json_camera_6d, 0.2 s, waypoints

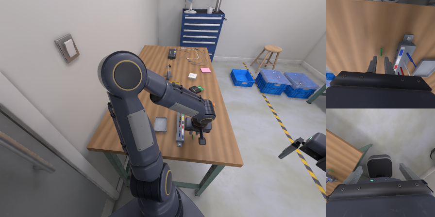R 419 186 386, 0 71 71, 56 59 -59, 110. L 156 122 668, 3 50 87, -99 -9 9, 20. Camera 1396, 0 -70 -71
{"right": {"position": [0.419, 0.186, 0.386], "rotation": [0.831, -0.395, 0.393, 0.557, 0.589, -0.586], "gripper": 0.110}, "left": {"position": [0.156, 0.122, 0.668], "rotation": [-0.122, 0.862, -0.492, -0.992, -0.089, 0.091], "gripper": 0.020}}

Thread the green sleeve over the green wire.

{"right": {"position": [0.419, 0.186, 0.386], "rotation": [0.831, -0.395, 0.392, 0.557, 0.589, -0.585], "gripper": 0.110}, "left": {"position": [0.157, 0.128, 0.675], "rotation": [-0.122, 0.862, -0.492, -0.992, -0.089, 0.091], "gripper": 0.020}}
